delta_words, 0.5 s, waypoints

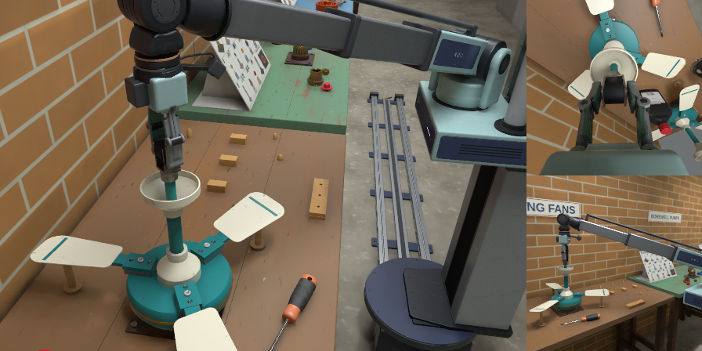R -145 382 659, 0 100 0, 60 0 -80, 39. Base. Camera 1601, 1 54 84, 100 -2 0

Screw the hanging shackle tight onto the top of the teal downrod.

R right 0 cw 68 close 10 B500500500
